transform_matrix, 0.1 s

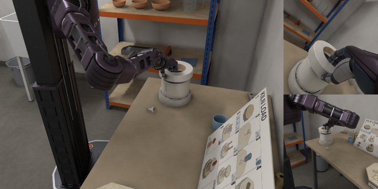R 425 -60 157, 17 24 -96, 54 79 29, 28, tips 15 21 106, 20 62 105, 3 61 105, -8 33 56, -18 33 51. Base. Camera 384 -1045 712, -6 83 -56, 100 6 -2
matrix: -0.826 0.537 0.173 0.425 0.564 0.791 0.239 -0.060 -0.009 0.295 -0.956 0.157; gripper: 0.028; thumb: 0.015 0.021 0.106; index: 0.020 0.062 0.105; middle: 0.003 0.061 0.105; ring: -0.008 0.033 0.056; little: -0.018 0.033 0.051
base: 0.000 0.000 0.000

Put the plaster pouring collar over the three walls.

matrix: -0.826 0.535 0.178 0.426 0.564 0.787 0.250 -0.060 -0.007 0.307 -0.952 0.154; gripper: 0.013; thumb: 0.017 0.053 0.093; index: 0.019 0.047 0.101; middle: 0.003 0.047 0.100; little: -0.017 0.033 0.051
